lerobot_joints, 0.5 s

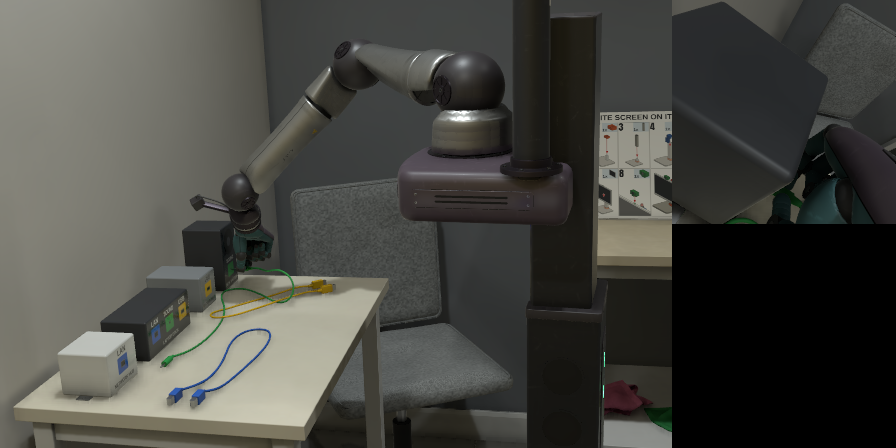R joints 41 86 41 72 70 -56 -48, 618 -251 32, 11 4 -99, 15 -99 -3, 0, tips 19 35 105, 19 55 108, 6 45 63, -10 43 56, -22 42 51. Torso joints 844. Base. Camera -227 1430 615, 34 -91 -25, -94 -33 -5
{"j1.pos": 41.0, "j2.pos": 86.1, "j3.pos": 40.8, "j4.pos": 71.5, "j5.pos": 69.9, "j6.pos": -56.3, "j7.pos": -48.3, "grip.pos": 0, "thumb_x.pos": 19.1, "thumb_y.pos": 35.5, "thumb_z.pos": 105.4, "index_x.pos": 18.8, "index_y.pos": 54.8, "index_z.pos": 107.7, "middle_x.pos": 6.2, "middle_y.pos": 45.0, "middle_z.pos": 62.7, "ring_x.pos": -10.2, "ring_y.pos": 43.3, "ring_z.pos": 55.9, "little_x.pos": -21.9, "little_y.pos": 42.2, "little_z.pos": 50.9, "t1.pos": 843.9, "forward.pos": 0.0, "left.pos": 0.0, "turn_left.pos": 0.0}

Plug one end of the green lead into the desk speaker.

{"j1.pos": 39.9, "j2.pos": 86.9, "j3.pos": 41.2, "j4.pos": 68.9, "j5.pos": 71.0, "j6.pos": -56.4, "j7.pos": -50.0, "grip.pos": 0, "thumb_x.pos": 18.8, "thumb_y.pos": 46.5, "thumb_z.pos": 99.3, "index_x.pos": 20.2, "index_y.pos": 45.7, "index_z.pos": 102.5, "middle_x.pos": 6.2, "middle_y.pos": 45.1, "middle_z.pos": 62.9, "ring_x.pos": -10.7, "ring_y.pos": 42.8, "ring_z.pos": 55.3, "little_x.pos": -21.9, "little_y.pos": 42.1, "little_z.pos": 50.3, "t1.pos": 843.9, "forward.pos": 0.0, "left.pos": 0.0, "turn_left.pos": 0.0}
